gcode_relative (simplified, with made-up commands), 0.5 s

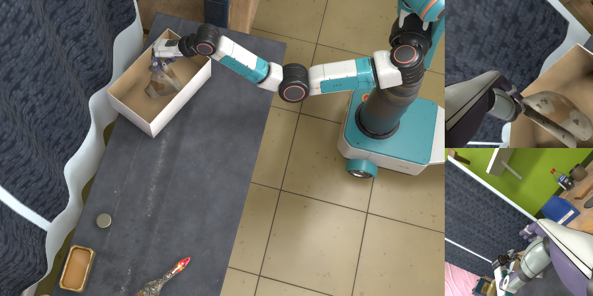R 481 -42 1122, 28 96 6, 96 -27 -8, 93, tips 15 -10 122, 21 103 119, 4 105 123, -13 105 119, -28 101 98. L 829 347 895, 25 33 -91, -97 14 -22, 0, tips 15 -41 122, 21 -53 121, 4 -47 123, -12 -48 120, -28 -50 106. Camera 413 1184 2512, 8 -35 -93, -96 -26 1

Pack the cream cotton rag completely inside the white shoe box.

T2 G91 G1 X-1.5 Y1.5 Z-93.0 A0.2 B6.2 C0.1 S0.4
